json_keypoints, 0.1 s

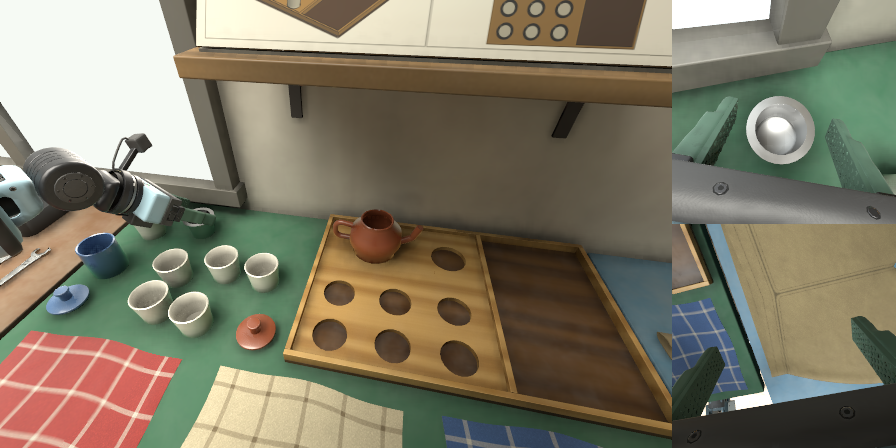R 383 -484 1026, 0 0 -100, 0 -100 0, 110. L 641 381 838, 64 -31 -70, -43 -90 0, 77. Base. Head 12 40. Camera 232 17 1203, 75 15 -64, 20 -98 0
{"right": {"points": [382.8, -484.5, 1145.7, 382.8, -419.5, 1025.7, 382.9, -549.5, 1025.7]}, "left": {"points": [563.4, 418.1, 921.9, 619.8, 337.3, 838.1, 661.7, 424.4, 838.0]}, "base": [0.0, 0.0, 0.000], "head": [0.201, 0.700]}

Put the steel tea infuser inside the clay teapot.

{"left": {"points": [563.4, 418.1, 912.9, 619.8, 337.3, 829.1, 661.7, 424.4, 829.0]}, "base": [-0.1, 0.0, 0.000]}
